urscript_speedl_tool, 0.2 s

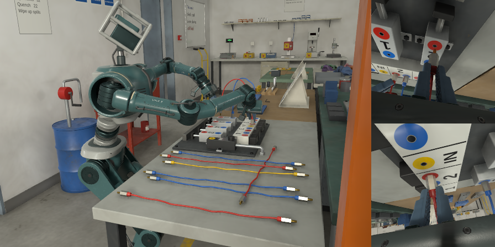R 313 380 1506, 27 69 67, -93 1 36, 11. L 169 355 1677, 53 83 -20, 36 0 93, 10. Base. Camera 469, -1 26 97, 100 3 0

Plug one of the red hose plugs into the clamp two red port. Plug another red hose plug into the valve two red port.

speedl(in_tool([-0.005, 0.003, -0.002, -0.02, 0.02, 0.01]), a=5) # right
rq_move(189) # right
speedl(in_tool([0.004, -0.008, 0.014, -0.07, 0.02, 0.05]), a=5) # left
rq_move(255) # left
set_base([0.000, 0.000, 0.00])
